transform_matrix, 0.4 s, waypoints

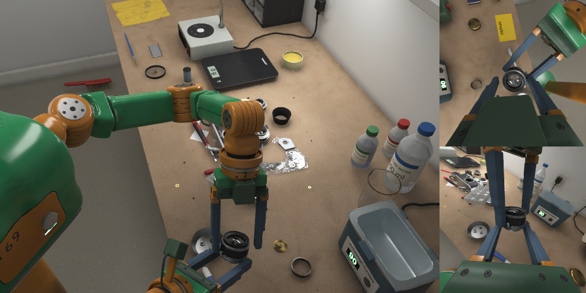R 397 161 138, 23 85 -47, 97 -17 18, 47. L 397 180 162, 18 -41 -90, -81 -57 10, 63. Camera 526 -137 783, -31 60 -74, 89 45 0
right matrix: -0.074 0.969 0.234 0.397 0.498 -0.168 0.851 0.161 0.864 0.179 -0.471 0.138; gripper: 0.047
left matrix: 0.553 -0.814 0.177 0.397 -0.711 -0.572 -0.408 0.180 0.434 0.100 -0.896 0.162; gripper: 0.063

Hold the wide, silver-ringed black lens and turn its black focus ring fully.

right matrix: -0.076 0.969 0.235 0.397 0.502 -0.167 0.849 0.161 0.862 0.182 -0.473 0.138; gripper: 0.037
left matrix: 0.845 -0.515 0.143 0.396 -0.433 -0.816 -0.382 0.182 0.314 0.261 -0.913 0.162
